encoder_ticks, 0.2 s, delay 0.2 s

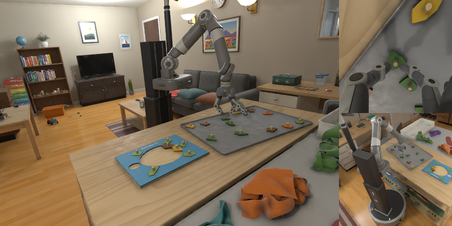R joints -28 41 -39 118 34 42 -67, 524 -40 49, 0 0 -100, 97 25 0, 19, tips 0 -22 176, 30 125 156, 0 20 178, -30 125 157. Torso joints 791. Base. Camera 1021 -1159 476, -62 72 -32, 77 63 -8
1727,2518,1603,3396,2432,2526,1287,19,0,-22,176,30,125,156,0,20,178,-30,125,157,791,0,0,2048

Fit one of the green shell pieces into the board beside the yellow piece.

1741,2531,1622,3396,2455,2505,1278,7,0,-17,176,30,125,157,0,13,178,-30,125,157,792,0,0,2048
